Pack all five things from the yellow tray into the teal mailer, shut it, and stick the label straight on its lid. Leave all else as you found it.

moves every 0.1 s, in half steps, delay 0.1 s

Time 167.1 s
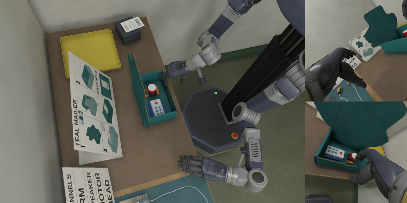C565 R537730384500600500400500501052t515513625i523581626m506580626r490540566l478539560e582724445 L551728291438576517574565480096t515512623i521394624m504394625r487393622l472396602e615726345

hold
hold
hold
hold
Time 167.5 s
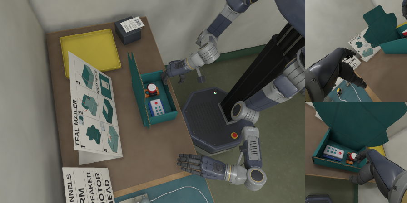C565 R536730385500600500400500501052t515513625i523581626m506580626r490540566l478539560e582724445 L550728292438577517574564480096t515512623i521394624m504394625r487393622l472396602e615726345

hold
hold
R492494510498496504500t500493500i500506500m500507500 L494486514500498497500t500494501i500506501m500507500r500507500l500505503
R482488519497492508500t500491500i500509500m500509500 L488472525500494494500t500489501i500512501m500512500r500512500l500509505
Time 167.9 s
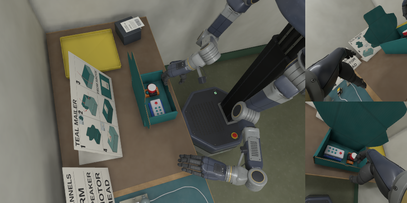C565 R537730385500600500400500501052t515513625i523581626m506580626r490540566l478539560e582724445 L551728291438577517574564480096t515512623i521394624m504394625r487393622l472396602e615726345

R469482534495488515500 L478454544499488490500t500488501i500514501m500512500r500512500l501509504
R454476547493482520500 L469438561499484487500t500488500i500511500m500512500r500512500l501510504
R447474554492478524500 L461428570498482486500t500488500i500511500m500512500r500512500l500508503
R444472554492478527500 L460426572499480484500t500488500i500511500m500512500r500512500l500513502
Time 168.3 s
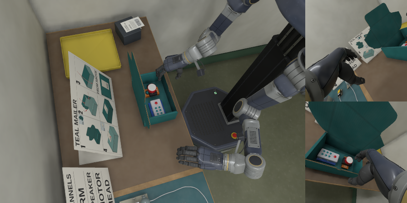C565 R529726391490599496401490491069t514505625i524589626m506589626r490540566l478539560e587726451 L546719300443581512580559487074t515498624i521410626m504408625r488408622l473407607e618727350

R442472553492478527500 L460424572499480484500t500488500i500511500m500512500r500512500l500513501
R442472553490478525500 L459424570499482484500t500489500i500512500m500512500r500512500l500510499
R444474554492478524500 L457424572499482484500t500490500i500512500m500512500r500512500l500509499
R444474554493478525500 L459426570499480484500t500491500i500506500m500505500r500505500l500504500
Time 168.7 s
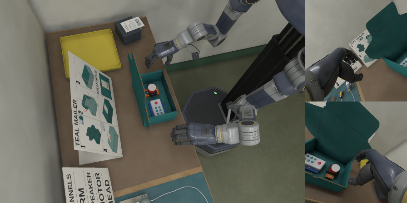C565 R515720402473595486408470476070t515505625i523589626m506589626r490540566l478539560e597729457 L536703315452588504588548498044t515483624i521424626m504424625r488424622l473422609e613726353

R442474555492478527500 L459426570498480483500t500497500i500504500m500505500r500504500l500505500e410454520
R442474555492478527500 L459426570498480483500t500497500
R442472555492478527500 L458432573499482487500t500498499i500503499m500501499r500502500
R444472551492478527500 L454442574499484490500t500492498i500505499m500502499
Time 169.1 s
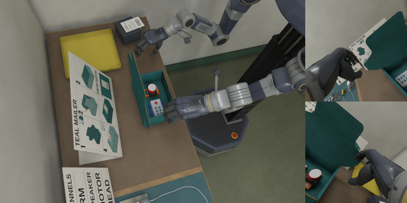C565 R501714413459588475420452463070t515505625i523589626m506589626r490540566l478539560e599729459 L527686330464593496592536512029t515476625i521432626m504432625r488431622l472429609e594716356

R444476543492482524500 L448460577500488494500t500499500i500501500m500501500
R445480529492488521500 L444474581499492499500t500496500i500502500m500502500
R447488508494496517500 L441482584499492501500t500502501i500497500m500499500
R450496489495504513500 L440484585500494503500i500498500m500499500
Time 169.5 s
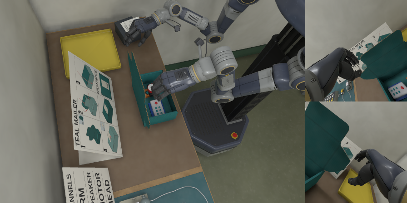C565 R487708423448577464436437457070t515505625i523589626m506589626r490540566l478539560e593728462 L515677348469595493593532521023t515472624i521435625m504434625r488432622l472430609e584707364

R450498478495508510500 L442486582498494504500
R456498475495510507500 L449486574498494504500
R468500480497508506500 L461490555
R482500486498504504500 L477492534500498503500
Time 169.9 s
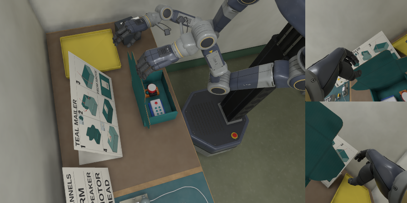C565 R476708419441572464438431462070t515505625i523589626m506589626r490540566l478539560e587726462 L502674366468594490591533525025t515473624i521433625m504433625r488432622l472430609e581701371

R493498493500502503500 L492496515
L500498503501500501500
R503498497
hold
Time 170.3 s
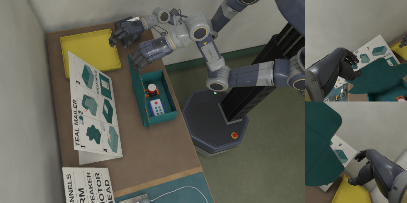C565 R473708418439571464439429464070t515505625i523589626m506589626r490540566l478539560e586726462 L498673371467594490590534526025t515473624i521433625m504433625r488432622l472430609e580699373

hold
hold
R503498497
R504498496 L504500496
hold
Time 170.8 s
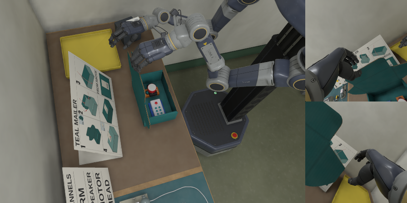C565 R473708418439571464439429464070t515505625i523589626m506589626r490540566l478539560e586726462 L498673370467594490590534526025t515473624i521433625m504433625r488432622l472430609e580699373

hold
hold
L499506499t500498500r500502500l500502500
L494516497t500493499i500503500m500501500
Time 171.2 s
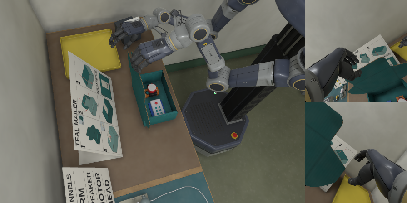C565 R473708417439571464439429464070t515505625i523589626m506589626r490540566l478539560e586726462 L498673370467594490590534526025t515473624i521433625m504433625r488432622l472430609e580699373

L492528497t500498500i500501500m500499500l500502500
L490532495t500495499i500503500m500502500
L496532496t500503500i500500501
L500530497i500499500
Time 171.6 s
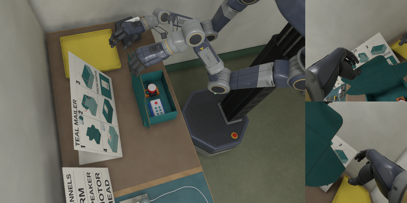C565 R473708417439571464439429464070t515505625i523589626m506589626r490540566l478539560e586726462 L496680370467594490590534526019t515468624i521435625m504434625r488434622l472432609e582702372

L504524499i500499500
L504514499
L503506500
hold
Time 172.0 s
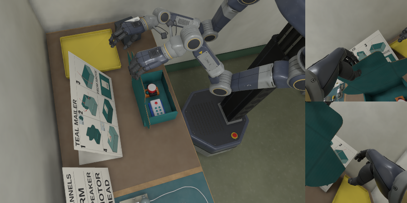C565 R473708417439571464439429464070t515505625i523589626m506589626r490540566l478539560e586726462 L496685370467594490590534526022t515472624i521434626m504435625r488434622l472432609e585705371

hold
Lt500497501i500505500m500503501r500504500l500504500
Lm500504501r500505500l500505500
Lt500496500i500506500m500505500r500505500l500505500
Lt500494500i500506500m500506500r500505500l500505500
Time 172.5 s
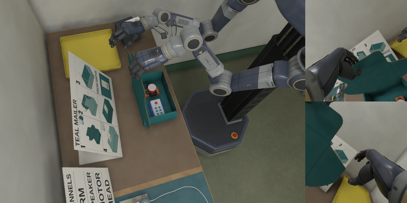C565 R473708417439571464439429464070t515505625i523589626m506589626r490540566l478539560e586726462 L496685370467594490590534526017t515470625i521438626m504437626r488437622l472435609e585705371

Li500506500m500506500r500505500l500505500
L503500497t500495500i500506500m500506500r500505500l500505500
Lt500495500i500506500m500506500r500505500l500505500
Lt500495500m500505500r500505500l501505500
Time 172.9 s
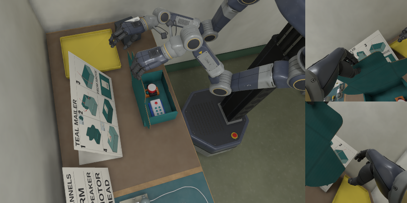C565 R473708417439571464439429464070t515505625i523589626m506589626r490540566l478539560e586726462 L496685370467594490590534526004t515464625i521445626m504444626r488443622l472441609e585705371

Lt500494498i500504498m500501499r500507500l501501500
Lt502483493i499509496m500502498l501501500
L501500499t503473487i499512493m500505496r501504498l500502499
Lt503472487i499513494r501506497
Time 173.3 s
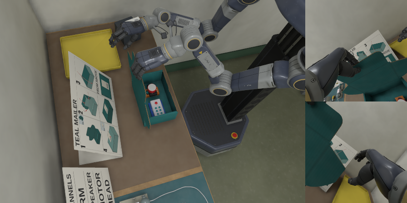C565 R473708417439571464439429464070t515505625i523589626m506589626r490540566l478539560e586726462 L496685370467594490590534526000t515463625i521449625m504447625r487448623l473443610e585705371

Lt503472487i499514494m501507497r501507497
Lt503473488r501505497
Lr501506497
Lm500505497r501505498
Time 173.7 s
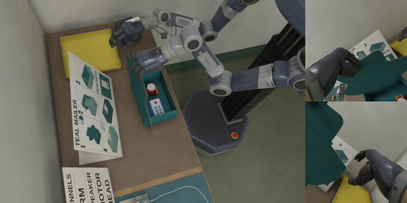C565 R473708417439571464439429464070t515505625i523589626m506589626r490540566l478539560e586726462 L496685369468594490590534526000t516461624i525449625m505449625r487449622l472445609e585705371

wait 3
L503496500
Li495515493r501506497
hold
hold
L508498500498500507500
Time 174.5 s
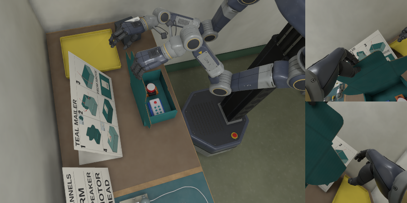C565 R473708417439571464439429464070t515505625i523589626m506589626r490540566l478539560e586726462 L496685370467594490590534526000t516462624i524449625m504449625r487449622l472445609e585705371

L515500502495500515500
L522502504493500525500
L528504507493500531500
L531508507491500532500
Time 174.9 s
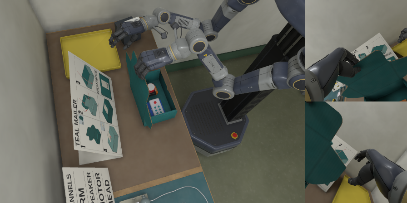C565 R473708417439571464439429464070t515505625i523589626m506589626r490540566l478539560e586726462 L498685370455588487585547524000t516462624i524449625m504449624r487449622l472445609e590711370

L531512507491498532500m500504498l501501500
L531516507491498532500
L532522506491500532500
L532530506491500532500
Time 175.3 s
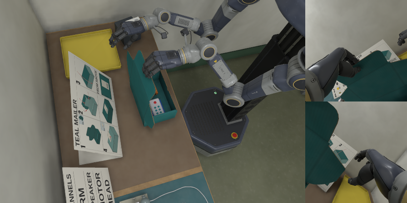C565 R473708417439571464439429464070t515505625i523589626m506589626r490540566l478539560e586726462 L504686372435573481571568520000t516462624i524449625m504449625r487449622l473444609e605721366

L532536506491498532500i496516492r501507497
L531542504493498531500
L528548501493498528500
L525550501493498525500t504475488i503515494m501506497r502508496
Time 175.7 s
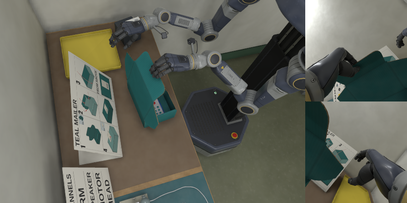C565 R473708417439571464439429464070t515505625i523589626m506589626r490540566l478539560e586726462 L511691375419554477552584515000t514459624i516447625m504447625r487449622l473445609e623728360

L523554501495498524500
L516558499493498522500
L510556499495500521500i498517492r501507496
L507546496498500515500
